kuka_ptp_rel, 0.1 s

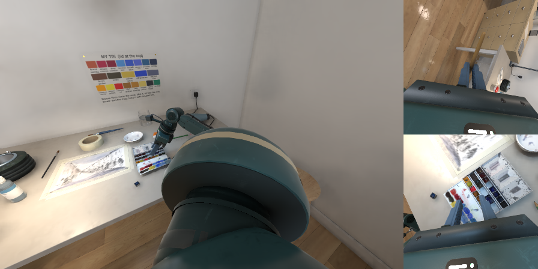R joints -15 54 36 104 76 -82 150, 407 -499 77, 53 23 -82, 40 -92 0, 40. L joints -10 43 34 137 53 -89 79, 395 395 147, 71 -2 -70, 64 -39 66, 8. Torso joints 287. Base. Head -74 33. Camera 53 -86 485, 23 -81 -55, -96 -27 0

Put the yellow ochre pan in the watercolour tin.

R: PTP_REL {A1 -0.04, A2 -0.06, A3 0.08, A4 -0.11, A5 0.05, A6 0.01, A7 -0.15}
L: PTP_REL {A1 0.04, A2 0.05, A3 -0.03, A4 0.15, A5 -0.03, A6 -0.09, A7 0.14}
L: GRIP(0.0)
SET_base({forward -8.3, left -16.7, turn_left 2.27})
